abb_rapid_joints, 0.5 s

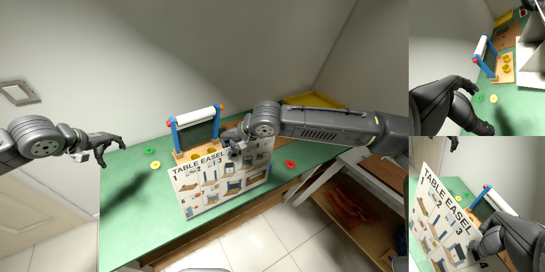R joints 94 47 -99 117 75 -56 37, 471 -83 311, -13 -3 -99, 76 64 -11, 0, tips 14 33 104, 17 45 106, 4 42 106, -10 38 102, -23 39 91. L joints 66 86 -68 128 72 -56 27, 444 299 331, 0 0 -100, -94 34 0, 68, tips 13 1 105, 20 -80 106, 5 -80 105, -9 -34 55, -18 -33 50. Torso joints 819. Base. Head 0 45. Camera 135 0 731, 71 0 -71, 0 -100 0
T_ROB_R: MoveAbsJ [94.0,46.7,-98.7,117.5,74.6,-56.2,37.2], vmax, fine, tool0;
T_ROB_R: g_MoveTo 0.0;
T_ROB_R: Set_thumb [13.8,33.4,103.6];
T_ROB_R: Set_index [17.3,45.3,106.3];
T_ROB_R: Set_middle [3.6,41.6,106.0];
T_ROB_R: Set_ring [-10.0,38.4,102.3];
T_ROB_R: Set_little [-22.7,38.9,91.2];
T_ROB_L: MoveAbsJ [66.4,86.4,-67.8,128.2,72.3,-55.6,26.5], vmax, fine, tool0;
T_ROB_L: g_MoveTo 68.5;
T_ROB_L: Set_thumb [12.8,1.2,104.6];
T_ROB_L: Set_index [19.6,-80.0,105.8];
T_ROB_L: Set_middle [5.4,-79.7,105.4];
T_ROB_L: Set_ring [-8.6,-34.0,55.3];
T_ROB_L: Set_little [-18.2,-32.9,50.0];
Set_torso [818.6];
Set_base [0.0,0.0,0.0];
Set_head [0.0,44.9];

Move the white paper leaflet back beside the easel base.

T_ROB_R: MoveAbsJ [92.1,46.6,-99.4,116.2,73.1,-54.8,36.0], vmax, fine, tool0;
T_ROB_R: Set_thumb [13.1,52.3,94.6];
T_ROB_R: Set_index [16.8,38.6,104.2];
T_ROB_R: Set_middle [3.7,36.6,102.8];
T_ROB_R: Set_ring [-10.3,37.2,101.8];
T_ROB_R: Set_little [-22.5,38.8,91.1];
T_ROB_L: g_MoveTo 68.6;
T_ROB_L: Set_thumb [12.9,1.2,104.6];
T_ROB_L: Set_index [19.6,-80.1,105.8];
T_ROB_L: Set_middle [5.3,-80.1,105.4];
T_ROB_L: Set_ring [-8.7,-34.0,54.9];
T_ROB_L: Set_little [-17.6,-33.2,49.5];
Set_head [-0.1,45.0];
